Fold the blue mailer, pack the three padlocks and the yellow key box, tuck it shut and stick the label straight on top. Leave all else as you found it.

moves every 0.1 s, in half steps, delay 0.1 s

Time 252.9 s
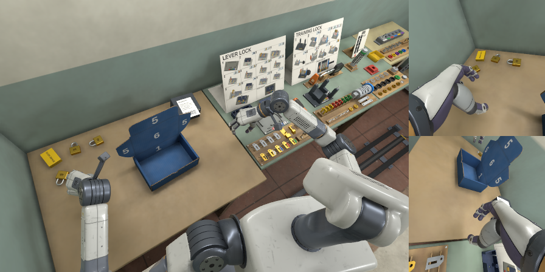C557 R569705389499600502400499494047t515516624i524577625m506578625r490540567l479539559e663684361 L420707328503593536599502489070t515495624i524411625m506411625r490460566l478461560e457693230

L442504530507460498500e464474545
L426504541507460498500e456460552
L410502551504466498500
L399502558503472500500
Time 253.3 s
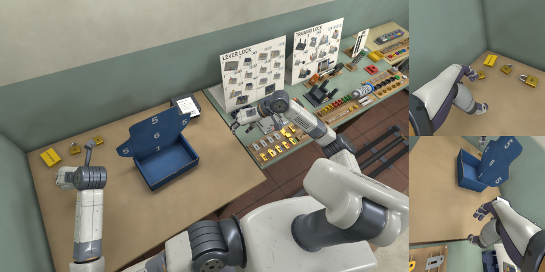C557 R569705389499600502400499494047t515516624i524577625m506578625r490540567l479539559e663684361 L404707336495592539599500514070t515495624i524411625m506411625r490460566l478461560e449686240

L398500559502478501500
L403500560503482503500e451384563
L420498546503486503500e460354550
L437496524502490501500e472326547
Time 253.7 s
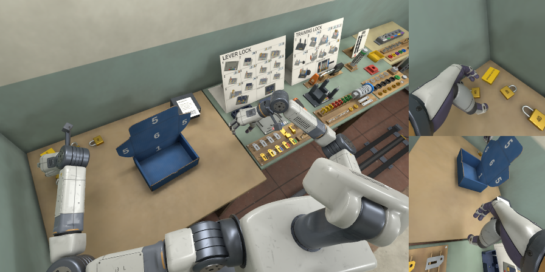C557 R569705389499600502400500494047t515516624i524577625m506578625r490540567l479539559e663684361 L386708346489591539597501526070t515495624i524411625m506411625r490460566l478461560e439665252

L454498519503492500500e489332561
L460500521503492500500e502368571
L459504531501492498500e509408584
L441512538500490500500e515434605
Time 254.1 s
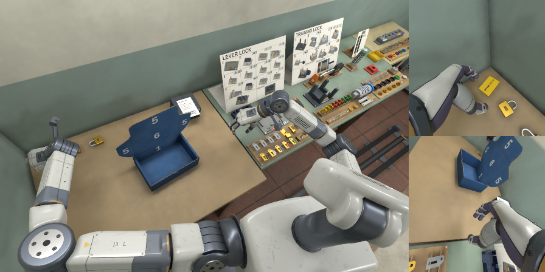C557 R569705389499600502400499494047t515516624i524577625m506578625r490540567l479539559e663684361 L378707350487591540595500530070t515495624i524411625m506411625r490460566l478461560e439638265

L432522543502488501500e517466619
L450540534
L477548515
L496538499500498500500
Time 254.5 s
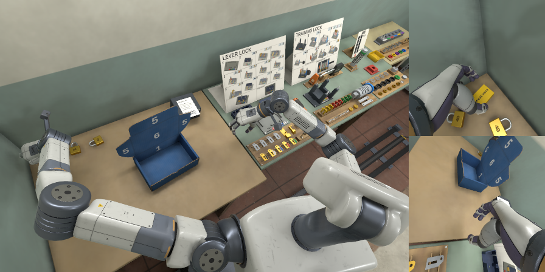C557 R569706390499600502400499494047t515516624i524577625m506578625r490540567l479539559e663684361 L369714356485591539594500535070t515495624i524411625m506411625r490460566l478461560e441635283

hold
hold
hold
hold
